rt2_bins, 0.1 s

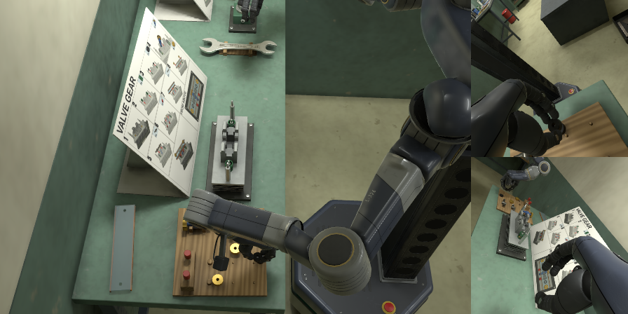R 431 -330 224, 12 27 -96, 37 88 29, 32, tips 15 24 124, 24 70 125, 6 70 125, -10 40 66, -21 39 59. L 395 308 68, 0 0 -100, 99 12 0, 15, tips 15 -31 125, 24 -60 125, 6 -61 125, -10 -42 58, -22 -41 53. Base. Camera 417 814 1217, 3 -56 -83, -100 -5 0

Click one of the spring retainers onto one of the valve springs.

0 128 128 128 128 128 128 171 128 128 128 128 128 128 128 128 128 128 128 128 128 128 128 133 112 137 128 128 126 254 128 128 128 128 128 128 128 128 128 128 128 128 128 128 128 128 128 128
